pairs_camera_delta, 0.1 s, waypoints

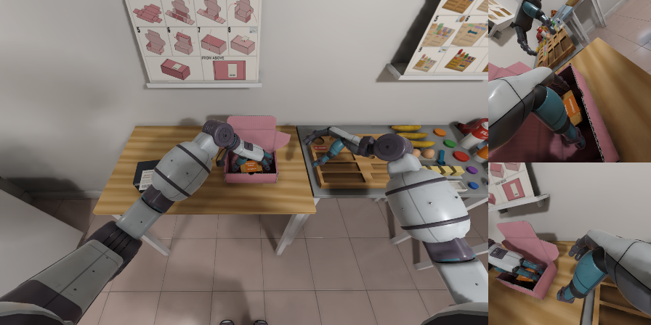R 262 -43 759, -70 45 55, -6 -81 59, 90, tips 21 3 154, 30 114 155, 6 113 155. L 30 19 844, 0 50 87, -100 8 -4, 119, tips 21 14 152, 30 -129 154, 6 -130 154. Base. Head 0 52. Camera 718, 0 -62 -79

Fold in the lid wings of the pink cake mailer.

R: position x=+2 y=-23 z=+10 rotation rx=-0.2 ry=+3.3 rz=+13.5 grip=-15 thumb thumb_x=+0 thumb_y=+7 thumb_z=+0 index index_x=+0 index_y=-8 index_z=+0 middle middle_x=+0 middle_y=-7 middle_z=+0 | L: position x=-1 y=+14 z=+13 rotation rx=-4.4 ry=+0.3 rz=-0.8 thumb thumb_x=+0 thumb_y=+0 thumb_z=+0 index index_x=+0 index_y=+0 index_z=+0 middle middle_x=+0 middle_y=+0 middle_z=+0 | base forward=+0 left=+0 turn_left=+0.0 | head pan=-0.1 tilt=+0.0
